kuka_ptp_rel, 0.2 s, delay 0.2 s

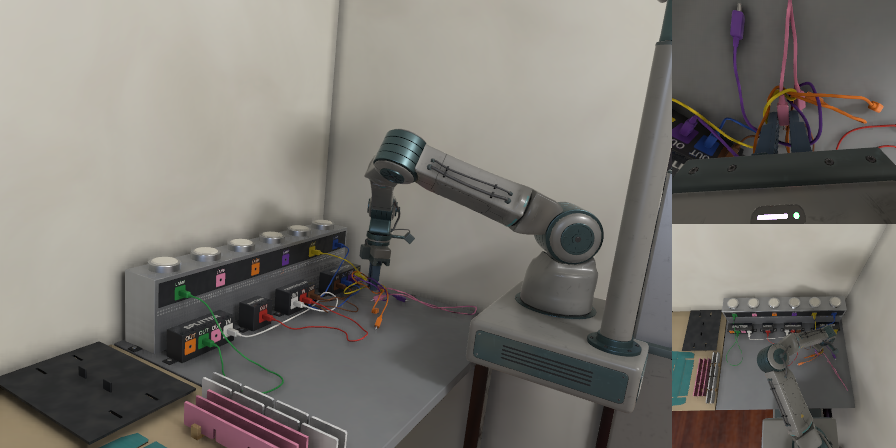R joints -31 68 -62 104 75 60 71, 560 -97 68, 2 2 -100, -71 71 0, 12. Torso joints 586. Camera -154 1229 573, 53 -82 -22, -83 -55 8

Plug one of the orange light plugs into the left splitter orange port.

PTP_REL {A1 2.08, A2 -2.77, A3 0.43, A4 0.71, A5 -1.31, A6 2.62, A7 -14.11}
GRIP(6.9)
